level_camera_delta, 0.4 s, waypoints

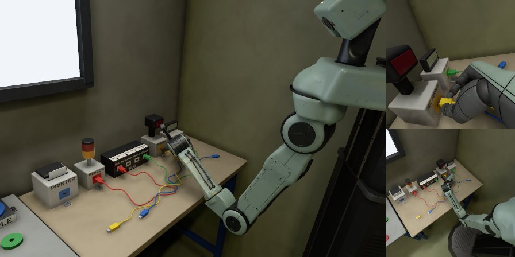R -65 617 1147, -57 65 50, 67 2 74, 4, tips 21 39 148, 21 71 150, 8 54 76, -13 52 67. Base. Camera 666, 4 40 92, 99 -10 0

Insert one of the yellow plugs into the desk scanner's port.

R496501503500501500496t504525491i504476490m500500500r500500500 B500500500
